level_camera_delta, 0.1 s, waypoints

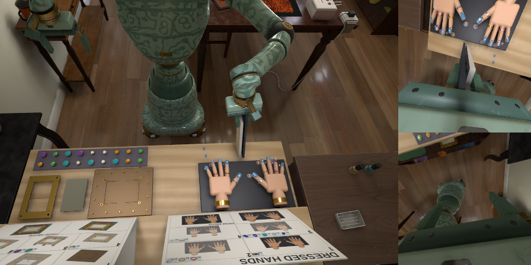R -400 548 595, 1 100 6, -100 1 -6, 110. L 191 690 412, 17 98 -14, -98 16 -8, 24. Base. Camera 1682, 5 88 47, 100 -5 0

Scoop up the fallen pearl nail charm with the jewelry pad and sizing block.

R500500500499500500500 L500494500501500500490 B500500500
